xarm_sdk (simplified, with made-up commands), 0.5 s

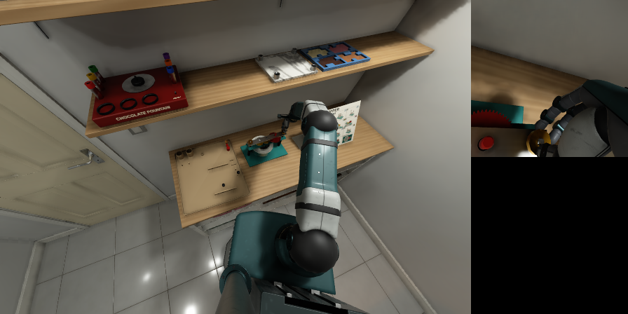R 747 -15 177, -26 4 -97, 96 -8 -26, 9, tips 9 35 122, 26 60 125, 4 57 124. Base. Head 10 58. Camera 7 185 963, 52 9 -85, 17 -99 0
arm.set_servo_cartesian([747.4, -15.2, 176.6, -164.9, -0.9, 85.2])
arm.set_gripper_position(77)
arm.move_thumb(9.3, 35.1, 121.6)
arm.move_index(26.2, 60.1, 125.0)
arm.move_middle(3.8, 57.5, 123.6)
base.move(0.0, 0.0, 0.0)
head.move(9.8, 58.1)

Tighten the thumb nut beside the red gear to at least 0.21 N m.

arm.set_servo_cartesian([745.3, -14.7, 170.7, -164.5, -4.6, 75.6])
arm.set_gripper_position(0)
arm.move_thumb(24.6, 67.4, 105.5)
arm.move_index(20.3, 39.4, 116.1)
arm.move_middle(4.8, 43.3, 116.6)
head.move(9.9, 58.2)
